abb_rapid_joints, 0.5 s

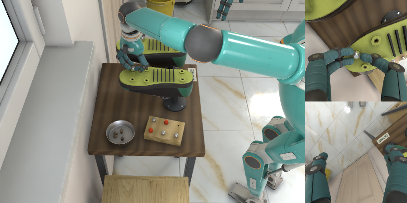R joints 115 44 -64 104 103 -100 -2, 420 -16 260, 0 0 -100, 0 100 0, 126, tips 0 -75 146, 12 74 147, -12 74 147. L joints -57 141 64 69 -62 75 -160, 548 416 165, 0 1 -100, -99 -13 0, 12, tips 0 17 130, 12 -13 131, -12 -11 131. Torso joints 424. Base. Camera -38 994 971, 41 -48 -77, -76 -65 1
T_ROB_R: MoveAbsJ [115.5,43.7,-64.4,104.0,103.3,-99.6,-2.2], vmax, fine, tool0;
T_ROB_R: g_MoveTo 126.1;
T_ROB_R: Set_thumb [0.0,-74.9,145.6];
T_ROB_R: Set_index [11.5,73.6,146.7];
T_ROB_R: Set_middle [-11.5,73.6,146.7];
T_ROB_L: MoveAbsJ [-57.0,141.5,64.0,68.5,-61.7,74.7,-160.2], vmax, fine, tool0;
T_ROB_L: g_MoveTo 11.9;
T_ROB_L: Set_thumb [0.0,16.8,130.0];
T_ROB_L: Set_index [11.5,-13.1,131.2];
T_ROB_L: Set_middle [-11.5,-11.3,131.0];
Set_torso [424.3];
Set_base [0.0,0.0,0.0];

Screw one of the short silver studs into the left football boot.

T_ROB_R: MoveAbsJ [115.6,43.7,-64.4,104.0,103.4,-99.6,-2.2], vmax, fine, tool0;
T_ROB_L: MoveAbsJ [-54.5,142.1,60.2,68.2,-59.2,74.2,-116.0], vmax, fine, tool0;
T_ROB_L: g_MoveTo 15.3;
T_ROB_L: Set_thumb [0.0,17.1,130.0];
T_ROB_L: Set_index [11.5,-15.4,131.2];
T_ROB_L: Set_middle [-11.5,-14.6,131.0];
Set_base [-0.1,0.0,0.0];
